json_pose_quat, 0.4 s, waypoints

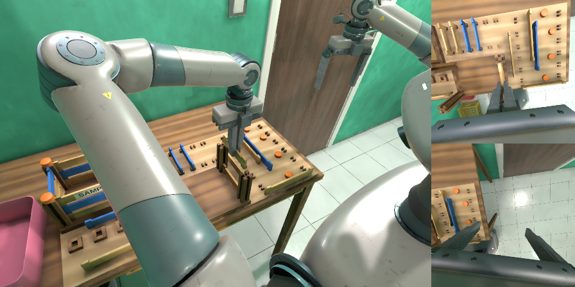R 506 -499 264, 0 0 -100, -37 -93 0, 128. L 480 -37 187, 0 0 -100, -9 -100 0, 6. Camera 61 303 713, 62 -40 -68, -54 -84 1
{"right": {"position": [0.506, -0.499, 0.264], "rotation": [0.001, -0.982, 0.186, 0.001], "gripper": 0.128}, "left": {"position": [0.480, -0.037, 0.187], "rotation": [0.001, 0.999, -0.046, 0.000], "gripper": 0.006}}

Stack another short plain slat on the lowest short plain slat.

{"left": {"position": [0.480, -0.038, 0.148], "rotation": [0.000, 0.999, -0.041, -0.001], "gripper": 0.000}}
